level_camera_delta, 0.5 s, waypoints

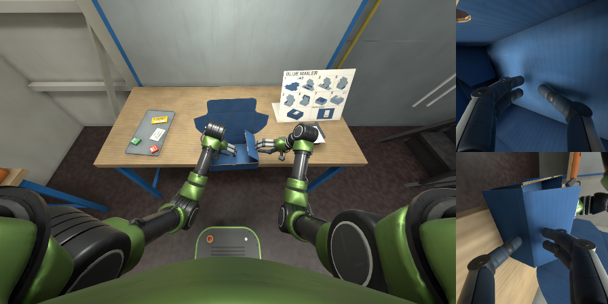R 163 667 439, -86 48 16, -49 -87 -2, 32, tips 0 -25 146, 12 24 146, -12 24 146. L 14 729 444, 56 83 3, -81 54 24, 22, tips 0 18 144, 12 -21 147, -12 -21 147. Base. Head 0 58. Camera 1556, 0 85 53, 100 0 0

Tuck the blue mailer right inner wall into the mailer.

R477520492521514410501i500502501m500500500 L499508498499500500525t500524504i500500500m500500500 B500500500
